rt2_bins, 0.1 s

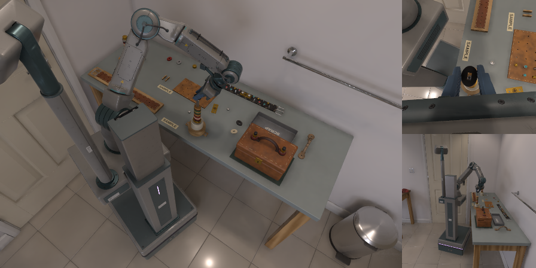R -43 -352 259, 52 32 -79, 51 -86 -1, 27. Base. Camera -650 170 1118, 42 -38 -82, -64 -77 3

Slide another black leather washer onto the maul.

0 128 129 127 128 128 128 216 128 128 128
